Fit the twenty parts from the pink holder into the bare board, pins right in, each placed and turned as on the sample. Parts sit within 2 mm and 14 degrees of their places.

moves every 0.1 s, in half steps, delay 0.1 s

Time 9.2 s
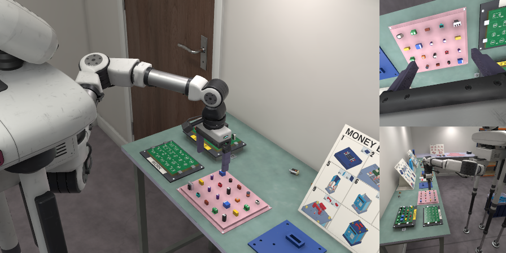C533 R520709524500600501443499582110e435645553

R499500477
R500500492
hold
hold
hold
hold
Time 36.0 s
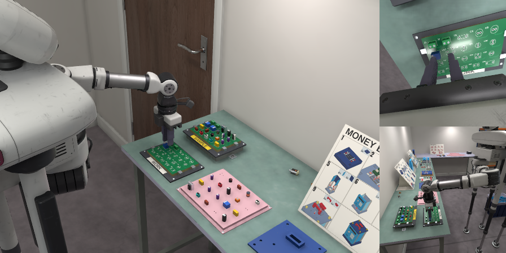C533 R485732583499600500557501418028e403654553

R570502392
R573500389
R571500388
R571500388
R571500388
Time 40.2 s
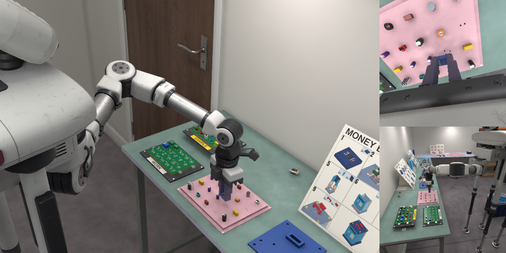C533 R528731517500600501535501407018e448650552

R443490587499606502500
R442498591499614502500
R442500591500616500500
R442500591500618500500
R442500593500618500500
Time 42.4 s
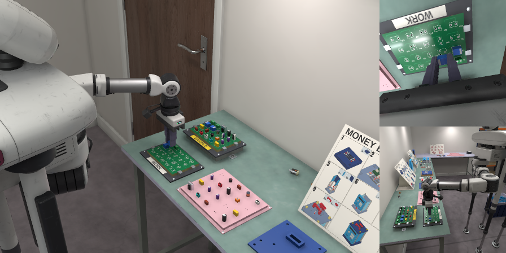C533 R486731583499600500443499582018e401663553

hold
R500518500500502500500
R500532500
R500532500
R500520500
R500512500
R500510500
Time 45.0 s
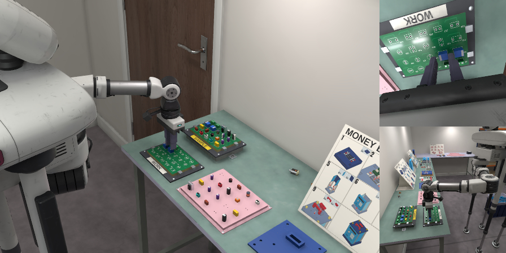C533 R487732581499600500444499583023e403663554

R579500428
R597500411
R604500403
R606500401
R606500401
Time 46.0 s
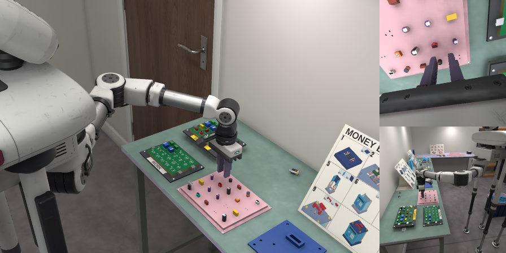C533 R536732537499600501444499583023e451663553

R568510436
R548514454
R527512475
R514508490
hold
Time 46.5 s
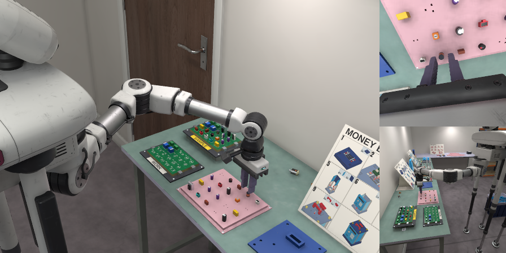C533 R549734524499600501444499583023e464665549

hold
R500500500
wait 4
R497514501498498499500
R497524501
R497526501500498500500
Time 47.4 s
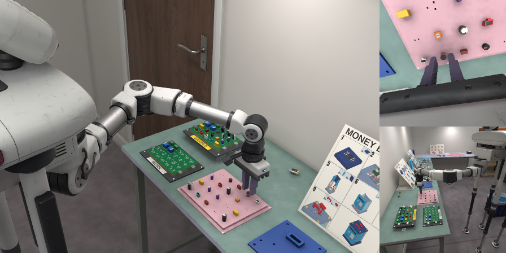C533 R549737524500600500443500582023e464666549

R500516500
hold
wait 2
R500500500500500500477
hold
hold
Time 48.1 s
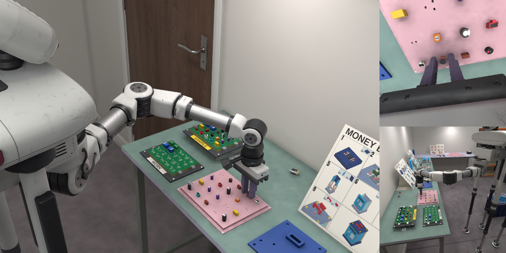C533 R549739524500600500443500582023e464667549

hold
hold
hold
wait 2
R500492500
R497480501500498500500
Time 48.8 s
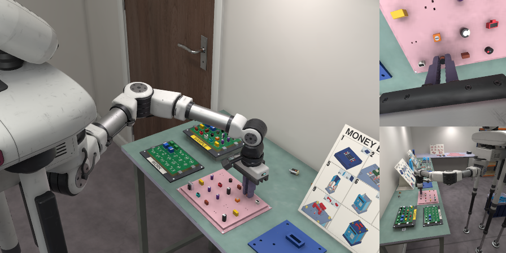C533 R549739524500600500443500582011e464667549

R486464512500490500500
R471456526500478500500
R444462552500458500500e434480523
R419478571500440500500e407486530
R404490587499428502500e390488529
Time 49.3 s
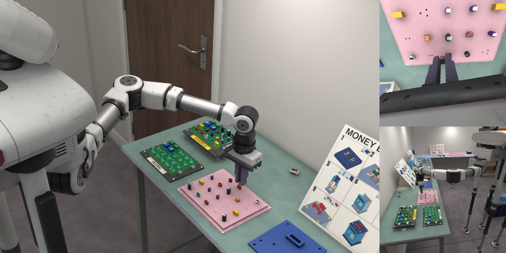C533 R539730533500600501422500563011e451662553

R399496590499422502500e388488522
R399500590499422502500e393494515
R399502590499422502500
R398500592499422502500
R398502592500422500500
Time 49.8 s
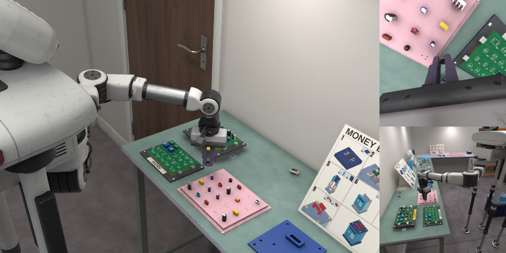C533 R513730556499600500400499499011e424660556

R402506587500426500500
R410514579500432500500
R428520563499446502500
R447522548502460501500
R470516530502476501500
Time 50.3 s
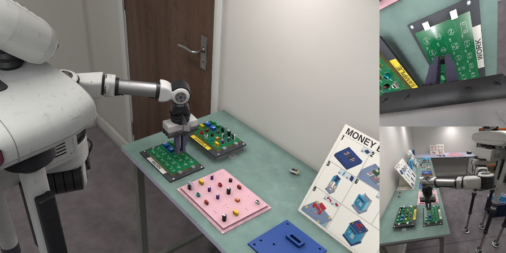C533 R492733574499600500415499448011e406660554

R483510515500488500500
hold
hold
hold
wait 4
R500506500500498500500
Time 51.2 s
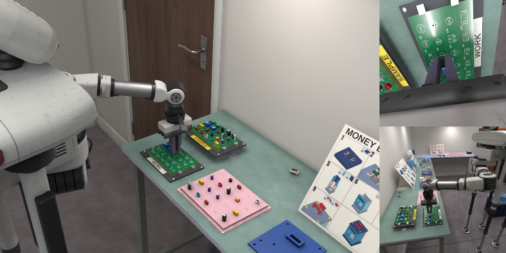C533 R490734576499600500418499443011e404661554

R500512500
R502514501500498500500
R502510501
R500510500
R500510500
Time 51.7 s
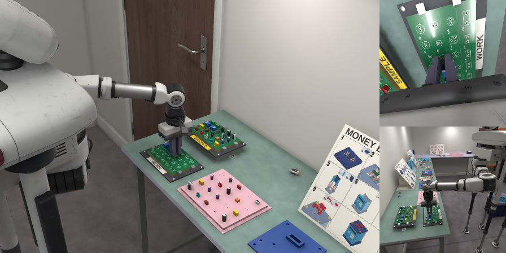C533 R490737576499600500418499442011e405662554

hold
R500502500
hold
hold
R500502500500500500510
R500502500500500500505
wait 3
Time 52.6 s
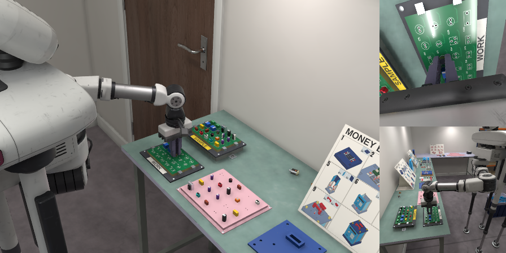C533 R490738576499600500418499442016e405663554

hold
R500494500
R500484500
R500474500
R503468499500498500500
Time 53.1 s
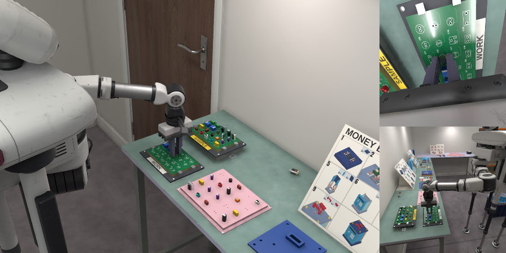C533 R490735576500600500418500442016e404661554

R514472490500486500506
R536484473500466500500
R566496451500438500500
R593502431500412500500
R607502418500396500500
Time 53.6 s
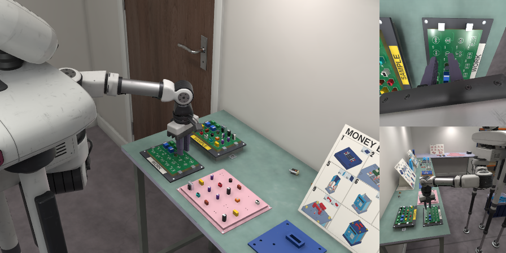C533 R502732567500600500447500415022e414658555

R615500414500388500500
R612500416500390500500e611498499
R609504419500394500500
R593510431500408500500
R573516447501428498500
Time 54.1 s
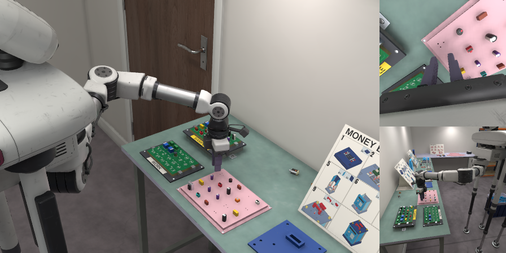C533 R530733547499600500536501407022e442657555

R547518464501452498500
R527514481501474498500
R513506493501488498500
R503502499
hold
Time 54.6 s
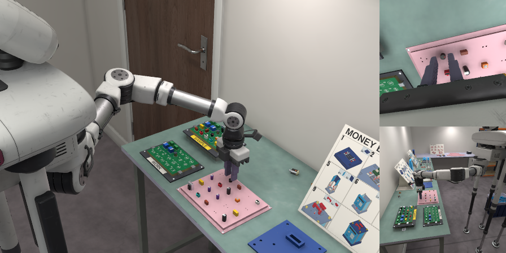C533 R537736542500600501557501418022e449658553

R500500500
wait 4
R500510500
R500520500
R500520500
R500512500
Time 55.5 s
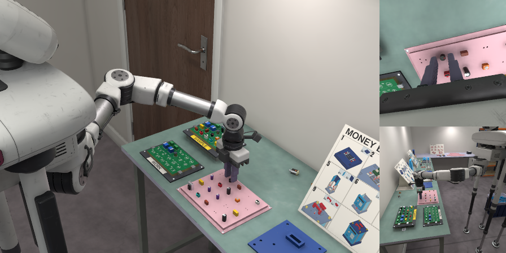C533 R537738542500600501557501418022e450659553

hold
R500502500
R500502500500500500478
hold
R500500500
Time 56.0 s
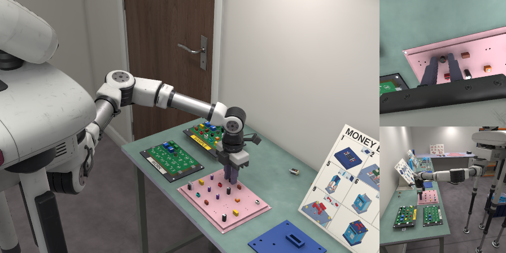C533 R537739542500600501557501418022e450660553

hold
hold
hold
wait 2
R500490500
R497478501
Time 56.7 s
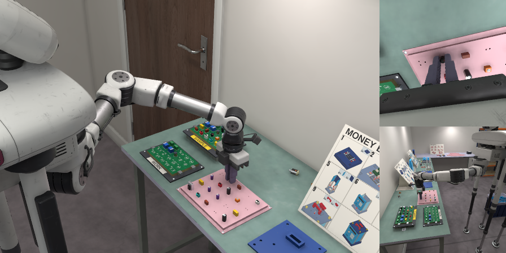C533 R537739542500600501557501418011e450660553

R485464508
R467458517
R438464537
R413478550497500501500
R397490562
